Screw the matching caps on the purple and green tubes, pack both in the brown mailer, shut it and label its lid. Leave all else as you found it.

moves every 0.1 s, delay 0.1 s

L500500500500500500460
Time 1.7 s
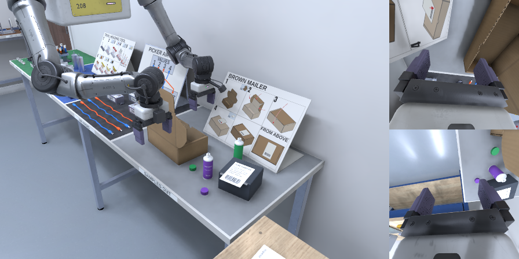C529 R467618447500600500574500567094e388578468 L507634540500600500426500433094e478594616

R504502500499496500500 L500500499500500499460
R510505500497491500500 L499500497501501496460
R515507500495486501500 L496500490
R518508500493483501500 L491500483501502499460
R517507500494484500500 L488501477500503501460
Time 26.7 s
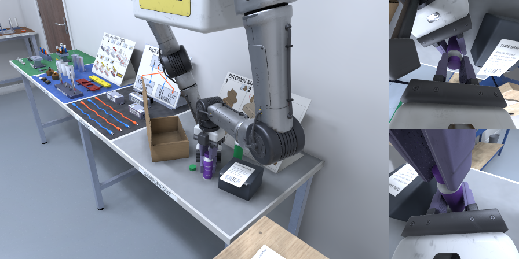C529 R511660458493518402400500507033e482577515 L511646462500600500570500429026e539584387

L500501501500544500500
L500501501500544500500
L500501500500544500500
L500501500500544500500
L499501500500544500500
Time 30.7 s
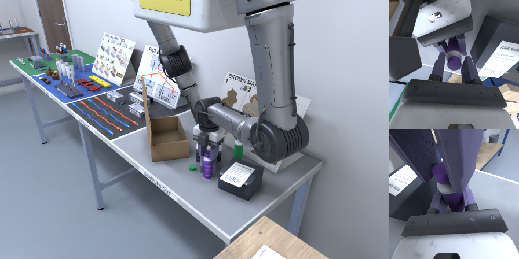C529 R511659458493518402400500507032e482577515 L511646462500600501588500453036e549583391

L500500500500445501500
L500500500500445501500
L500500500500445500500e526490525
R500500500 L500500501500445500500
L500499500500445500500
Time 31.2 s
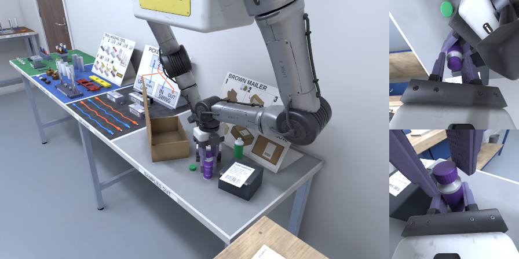C529 R511659458493517402400500507032e482577516 L511647462500600501585499552036e565578405

L501499500500445500500
L500500500499445500500e518486532
L499500501499445500500
L499500501500445501500
L500499501500445500500
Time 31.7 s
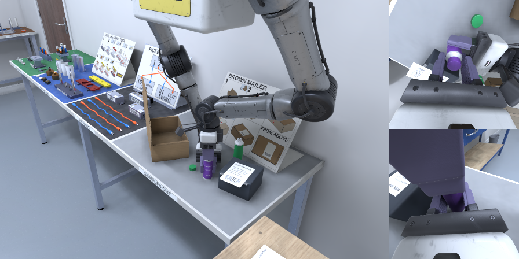C529 R511659458493517402400500507032e482577516 L511647462500600500498500600036e576571422

L500499500500445500500e507480537
L499500500499445500500
L500500500499445500500
L501500501500445500500e498478540
L500500500500445500500
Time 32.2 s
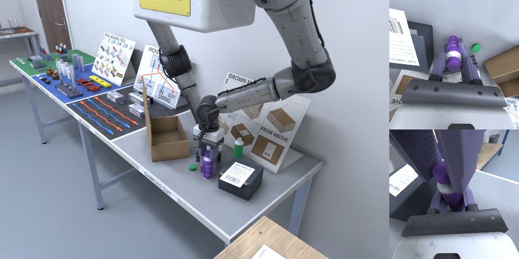C529 R511659458493517402400500507032e482577515 L511647462500600500413500549036e579559443

L499499499499450500500
L500499501500470500500
hold
hold
L500500500499501500496
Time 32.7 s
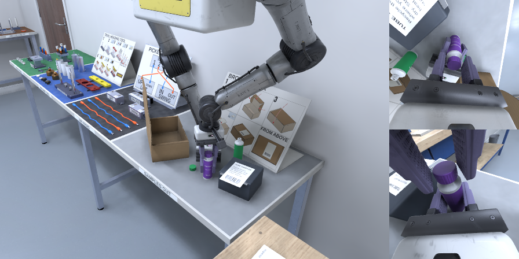C529 R511659458493518402400500507032e482577516 L511647462500600501402500483036e576551458

hold
L500500500500500500500
L500500500500500500496
hold
L500500501500500500496
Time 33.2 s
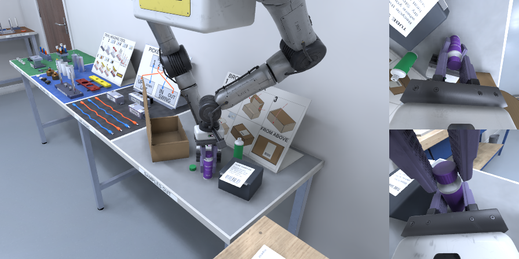C529 R511659458493518402400500507032e482577516 L511647462500600500401500483028e576551458

L500500500
L500500500500500500496
hold
L500500500500500500496
L500500500500505500500e503504492
L499500500500525500500e507514477
L499500499500545500500
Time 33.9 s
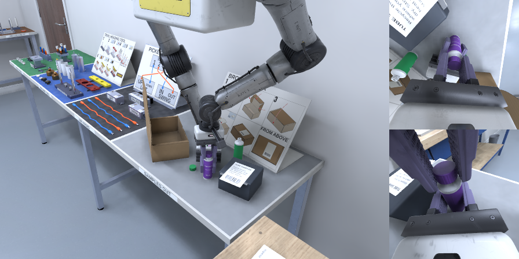C529 R511659458493518402400500507032e482577516 L511646462500600500400500491026e577553454

L499500499501553500500
L500500500501554500500
L500500501500555501500e500523458
L499499501500555501500
L499499500500554500500
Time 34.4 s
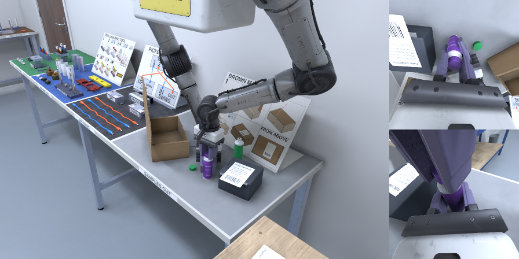C529 R511659458493518402400500507032e482577516 L511647462500600500431500572026e579563437

L499500500500555500500
L500500500500555500500e486519462
L499500500500555500500
L499500500500554500500
L499499501500554500500
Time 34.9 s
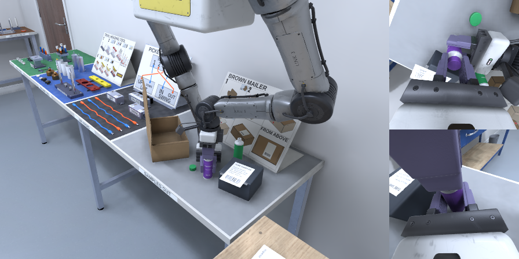C529 R511659458493517402400500507033e482577516 L511647462500600500526500596026e573573416

L500499501500554500500
L500500500500549500500e477512472
L500500500500530500500
hold
hold
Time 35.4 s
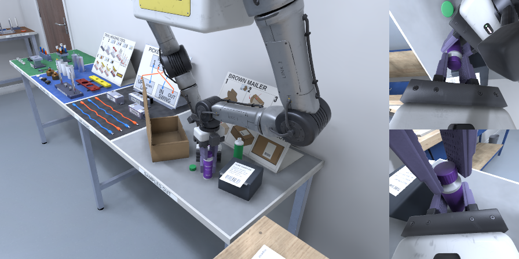C529 R511659458493517402400500507033e482577516 L511647462500600500591500542026e563579402

hold
L499499500500516500500
L499499500500533500500
L499500500500539500500
L499500500500539500500
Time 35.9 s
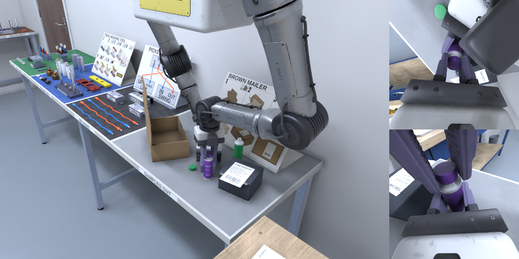C529 R511659458493517402400500507033e482577516 L511647462500600500599500511026e558581397

L500499500500539500500
L500499500500539500500
L500499500500539500500
L500500500500538500500
R500500500500500500500 L500500500500492500500
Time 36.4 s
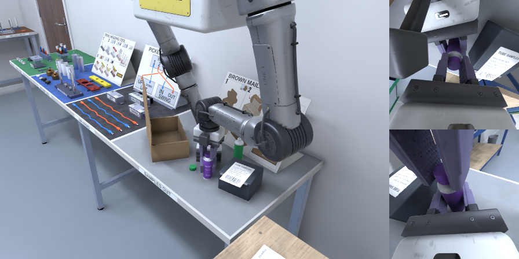C529 R511659458492517402400500508033e482577515 L511647462500600500582500443027e545584389

hold
hold
hold
hold
L501500500500513500500
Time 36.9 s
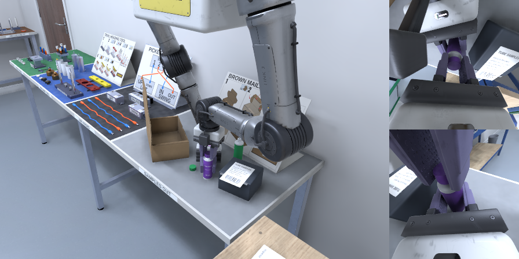C529 R511659458492517402400500508033e482577516 L511647462500600500589500454026e549583392

L500500500500528500500
L499500499500535500500
L500500500500533500500
L500500501500521500500
hold
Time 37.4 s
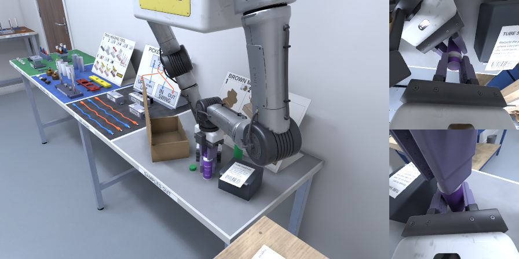C529 R511659458491517402400500510033e483577515 L511646462500600500561500420026e541584387

hold
L500501500500501500514
hold
hold
hold
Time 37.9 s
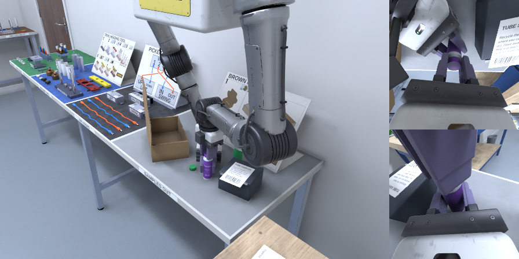C529 R511659458491517402400500509033e483577515 L511647462500600500555500417029e540584387

L500500500
hold
hold
hold
R500500500500500500522 L500489500
L499479500500499502500
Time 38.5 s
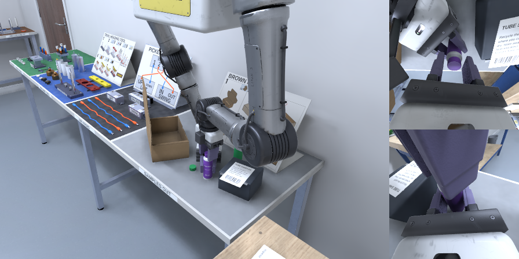C529 R511659458492517402400500508033e482577515 L511646462500600500555500416040e540584387

L497475500498493508500
L494476500495484515510
L490482503497472518500
R500500503 L486489505500462517500e520499519
R500497512 L484494507505456511500
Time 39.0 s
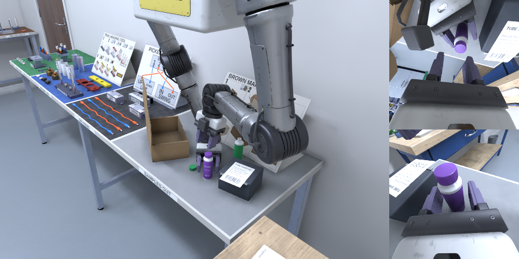C529 R511659458492517402400500508055e482577515 L508635463480598493577511437046e546584389

R502494524 L485496509509455506500
R504491541501499500500 L488498509511454503500
R507489551501495500500 L489500508511454501500
R515490555504483502500 L491503508511454499500
R525491551505472504500 L492506509511454499500e513494528
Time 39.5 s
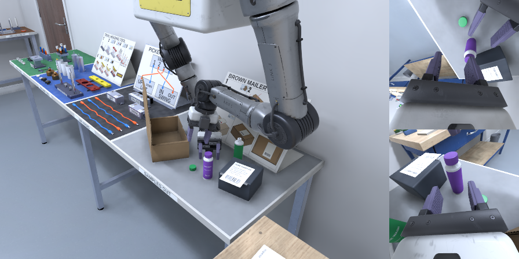C529 R515655480503520402400499497055e479571533 L500634467481598491594520529050e558581407

R534493545503466503500 L495511508510454497500e510493529
R539497538500464500500 L497516508509454496500e509493531
R533501527498467497500 L498523509508455495500
R525504515497473496500 L498529509507458494500
R518508502497482496500 L497533509505464495500
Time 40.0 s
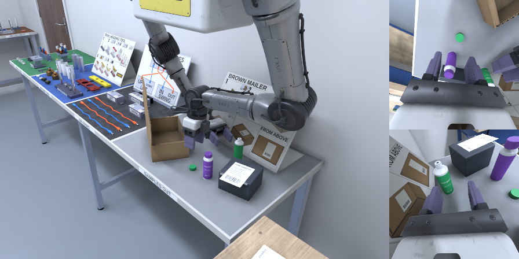C529 R531653498553521418416499445055e468571539 L498643472493600496547506588050e562578420

R515510493499491498500 L497534508503472496500
R509507492500496499500 L498529505502484497500
L498522502501493499500
L499512500
hold
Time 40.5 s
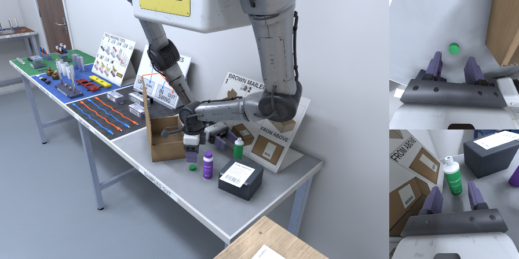C529 R536656496564518425424500435055e469575531 L497658474500600499512501599050e557577430

hold
hold
R505505493 L499508500
R512509487 L500517500
R517509480 L500522498
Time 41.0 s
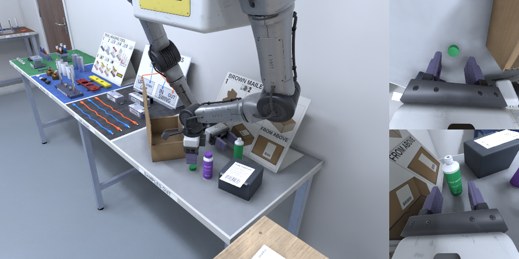C529 R537657495564518425424500435055e470576529 L497660475499600500513501599050e556578430

R518506479 L501523499
R514503483 L500519500
R510501488 L499514500
R505500494 L500507500
hold
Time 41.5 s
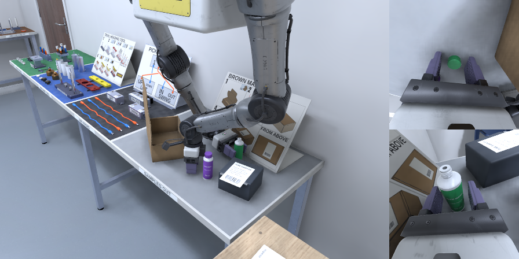C529 R545660486564518425424500435055e479578517 L497670474499600499513501599050e550579431

hold
R500500501500500500496 L500500501500500500496
hold
L500500500
hold
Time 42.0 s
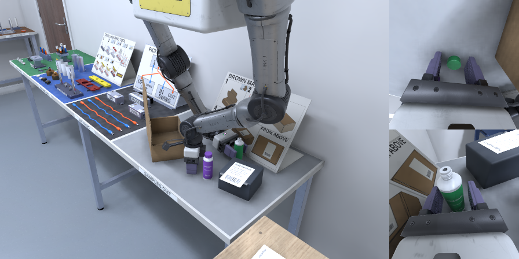C529 R545659486564518425424500435051e479578517 L497671474499600499513501599046e550579431

R500500500500500500496 L500500500500500500496
hold
R500500500500500500496 L500500500500500500496
hold
R500500500500500500496 L500500500500500500496
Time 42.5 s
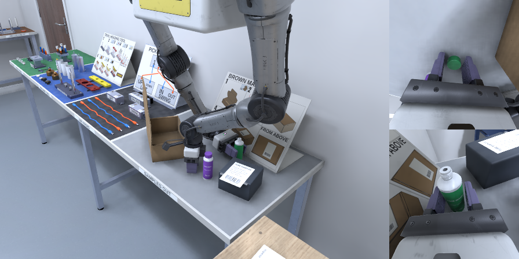C529 R545659486564518425424500435043e479578517 L497671474499600499513501599038e550579431

hold
R500500500500500500496 L500500500500500500496
hold
R500500500500500500496 L500500500500500500496
hold
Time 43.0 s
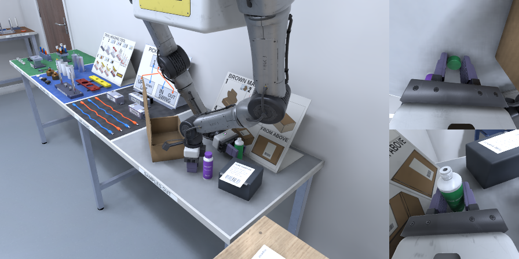C529 R545659486564518425424500435034e479578517 L497671474499600499513501599027e550579431

R500500500500500500496 L500500500500500500496
hold
R500500500500500500496 L500500500500500500496
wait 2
R500500500500500500505 L500488500e506499496
L500474500e514497496
R500500499 L502459503495497504500e523492503
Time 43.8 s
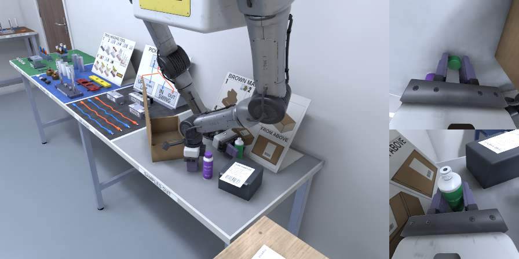C529 R545659486564518425424500435032e479578516 L497667474499600500513501599026e553579430

L503447507490494509500
L508441510485487515500
L515441510483480520500
L529448511492469518500e541471516
L542458510505461513500e544469508
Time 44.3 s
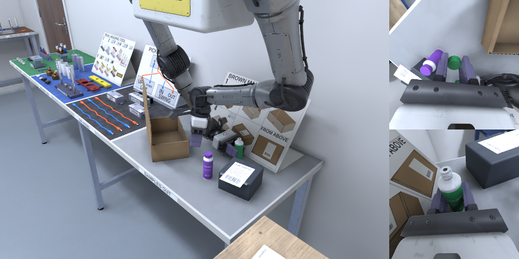C529 R545659486564518425424500435032e479578517 L500641478482596479492520598026e567570437

L551476506513455508500e544467502
L555493504516452504500e540468499
L555504506517453500500
L552508509517455496500e526475498
L544507514515460494500e516486494
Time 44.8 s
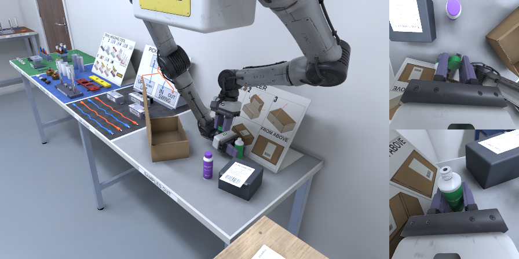C529 R545659485564518425424500435032e479578517 L527631482486598485421499561026e589554438

L534507516512467493500e507497492
L520511512507479495500e499506492
L509514507504491497500e494509495
L502510503502497499500
hold
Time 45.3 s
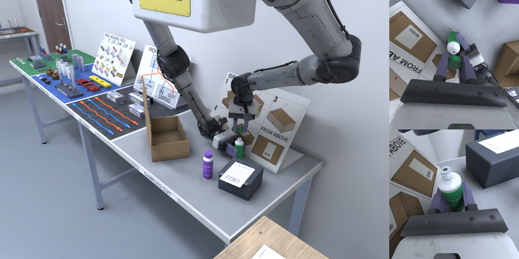C529 R545659486564518425424500435032e479578517 L542636488500600499401500515026e592552435

hold
hold
L500506499
L500512499
L500513499
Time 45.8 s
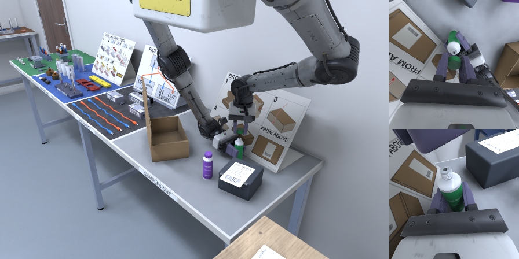C529 R545659486564518425424500435032e479578516 L542638488500600500401500514026e591553435

L500511499
L500510500
L499509500
L500508500
L500507500
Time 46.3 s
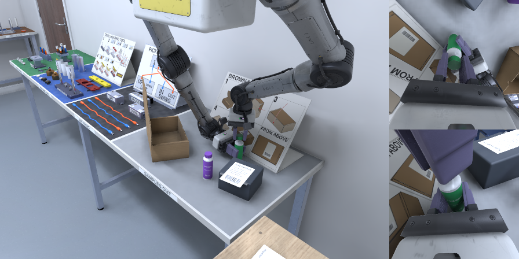C529 R545659486564518425424500435032e479578516 L542645488500600500401500514026e588556436

hold
L500501500
L500501500
hold
L500501500500503500500
L500501500500518500500
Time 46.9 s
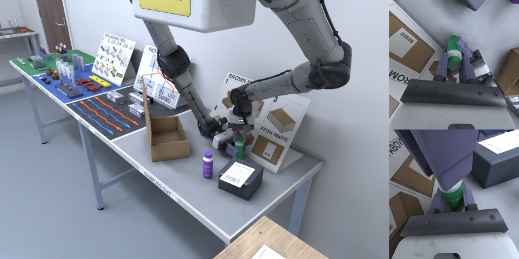C529 R545659486564518425424500435032e479578516 L542646488500600500401500515026e588556436

L500501500500535500500
L500501500500543500500
L500501500500545500500
L500501500500545500500
L500501499500545500500
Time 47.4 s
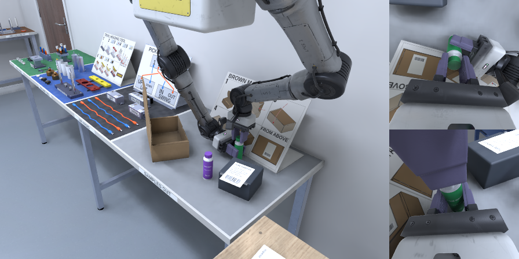C529 R545659486564518425424500435032e479578516 L542646488500600500432500573026e585561430

L500501499500545500500
L500501500500545500500
L500501500500545500500
L500501500500545500500
L500501499500545500500
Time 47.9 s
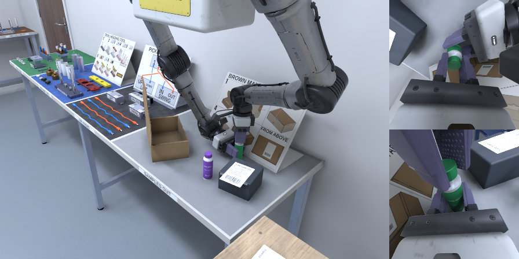C529 R545659486564518425424500435032e479578516 L542646488500600500509500600026e580568423

L500501500500545500500
L500501500500545500500
L500501500500544500500
L500501499499544500500
L500501499499544500500
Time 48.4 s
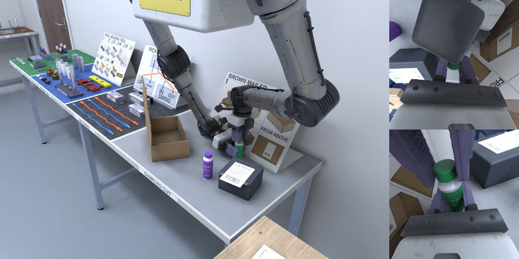C529 R545659486564518425424500435032e479578516 L542646488499600500580500560026e572574417

L500501500500545500500
L500501500500544500500
L500501500499544500500
L500501500499544500500
L500501499500544500500
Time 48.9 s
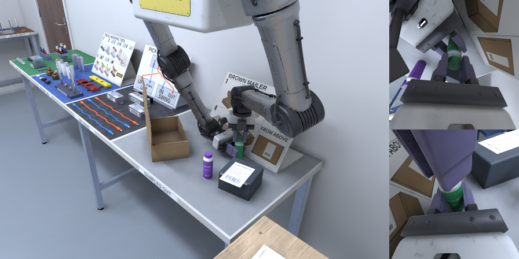C529 R545659486564518425424500435032e479578516 L542646488499600500598501481026e563579412

L500501499500544500500
L500501499499544500500
L500501500499544500500
L500501500500544500500
L500501500500544500500
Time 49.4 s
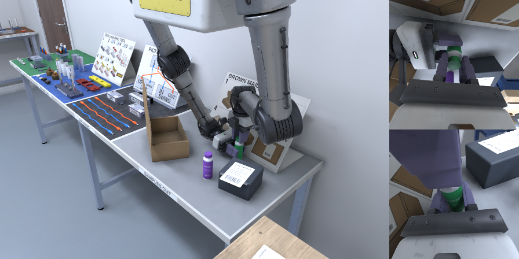C529 R545659486564518425424500435032e479578516 L542646488500600500545501411026e547584408

L500501499499544500500
L499501500499544500500
L499501500500545500500
L500501500500544500500
L500501499499542500500
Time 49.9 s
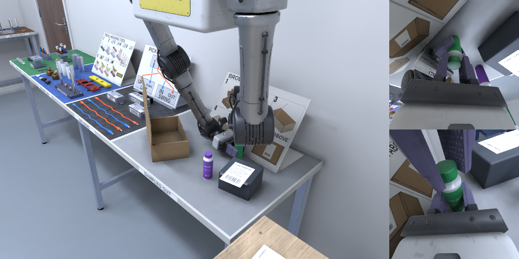C529 R545659486564518425424500435032e479578516 L542646488500600500464500407026e532586408

L500502500499529500500
L500501500500512500500
hold
hold
L500501500499499500510
hold
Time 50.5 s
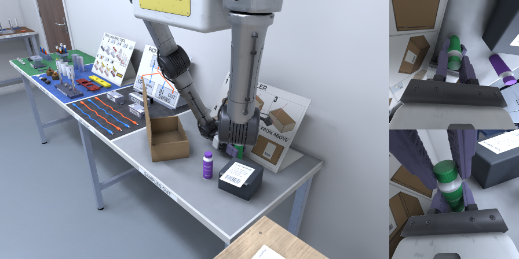C529 R545659486564518425424500435032e479578516 L543646488500600500441500420026e527586409

hold
hold
hold
hold
L499500501500498500500
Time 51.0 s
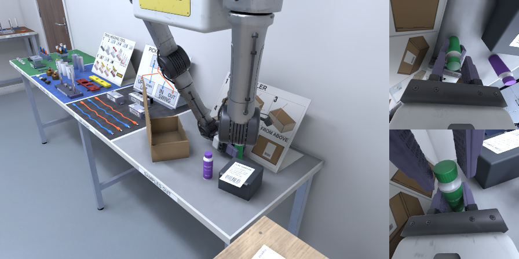C529 R545659486564518425424500435032e479578516 L543647488500600499441500419036e527586409

L499500501501482500500e528499496
L500499501501461500500e563495494
L504500499500450500500e567491499
L502501498499447501500
L498500499500446501500
